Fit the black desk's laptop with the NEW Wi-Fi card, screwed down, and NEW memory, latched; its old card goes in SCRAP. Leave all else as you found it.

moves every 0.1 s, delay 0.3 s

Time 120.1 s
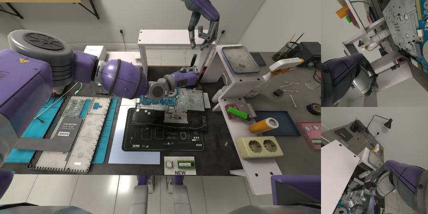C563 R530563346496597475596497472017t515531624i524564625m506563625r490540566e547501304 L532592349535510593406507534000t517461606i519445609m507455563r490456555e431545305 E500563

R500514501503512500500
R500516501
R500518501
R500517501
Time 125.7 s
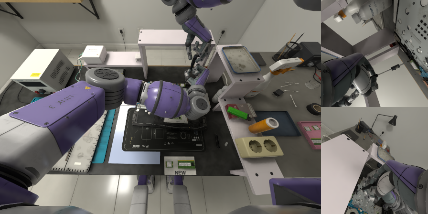C563 R530576347497599485598500482009t515536623i524556625m505563626r490543556e552506305 L530592348458511590410509457000t516461606i519445608m507455563r490456555e458563299 E500563

R500501500500512500500i500499500m500497500r500500504
Ri500497500r500500502
Rm500498500
hold
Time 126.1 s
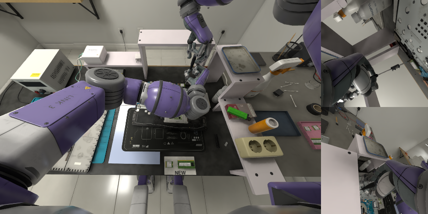C563 R530576347489599488577501437022t515530624i524567625m506567625r490540564e550511307 L530592349458511590410509457000t516461606i519445608m507455563r490456555e458563299 E500563

hold
Rt500505500i500496500m500495500
hold
Rt500505500i500496500m500495500
Rt500505500i500501500m500495500
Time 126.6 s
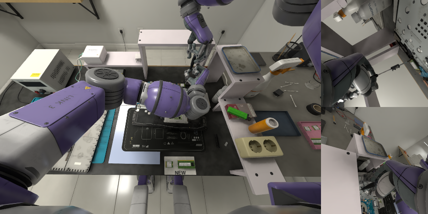C563 R530576347489599488577501436020t515529625i524564625m506564625r490540566e550511307 L530592349458511590410509457000t516461606i519445608m507455563r490456555e458563299 E500563

Rt500505500m500499500
Rt500505500
Rt500502499i500499500m500497499
Rt500505498i499496499m500494498r500500499
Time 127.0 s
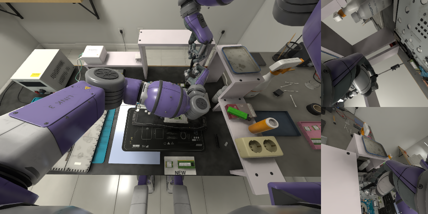C563 R530576347489599488577501436011t515534625i524561625m506560626r490540566e550511307 L530592349458511590410509457000t516461606i519445608m507455563r490456555e458563299 E500563

Rr500500497
Rt500507498i499496499m500494498
Rt500508497m500494497r500500497
Rt501509497i500496499r500500497
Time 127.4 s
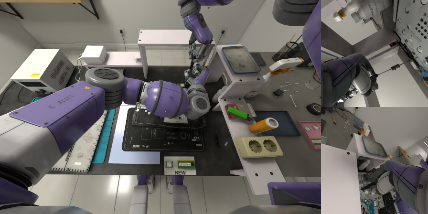C563 R530576347489599488577501436007t515537624i524562625m506558626r490540565e550511307 L530592349458511590410509457000t516461606i519445608m507455563r490456555e458563299 E500563

hold
Rr500500497
hold
Rr500501497
hold
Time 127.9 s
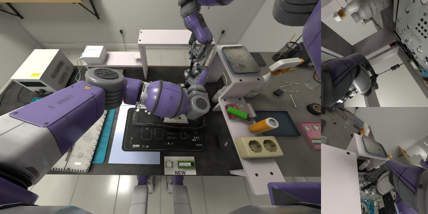C563 R530576347489599488577501436006t516538624i524561625m507557625r490540560e550511307 L530592349458511590410509457000t516461606i519445608m507455563r490456555e458563299 E500563

hold
Rt500504499i499498500m500497499
Rt500499500i500499500m500499500r500499501
Ri500501500m500501500
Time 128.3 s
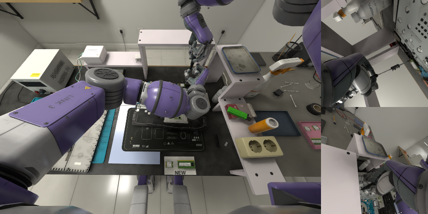C563 R530576347489599488577501436006t516538624i524561625m507557625r490541557e550511307 L530592349458511590410509457000t516461606i519445608m507455563r490456555e458563299 E500563

Rt500499500i500502500m500502500
Rt500498500i500503500m500502500 Lt506475481
Rt500497500i500503500m500503500
Rt500494500i500505500m500506499r500500503
Ri500503500m500507499r500500505
Rt500496500i499500500m500504500r500500506
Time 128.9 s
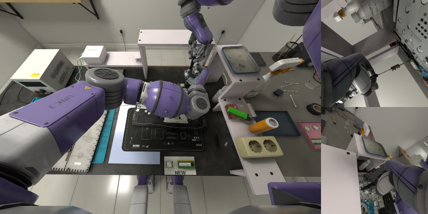C563 R530576347489599488577501436011t515536624i524563625m507560626r490540558e550511307 L530592349458511590410509457000t516461606i519445608m507455563r490456555e458563299 E500563

Ri500498500m499500500r500500505
Ri500498500m500499500
Rm500499500
R500500501
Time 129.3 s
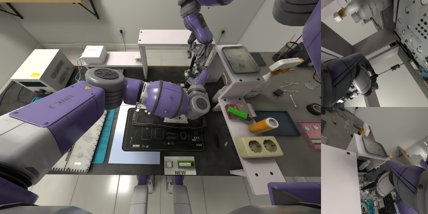C563 R530576347489599489577501436022t515530624i524567625m507566625r490540563e550511307 L530592349458511590410509457000t516461606i519445608m507455563r490456555e458563299 E500563

R501500502
R503501502
R503501502
R503501502
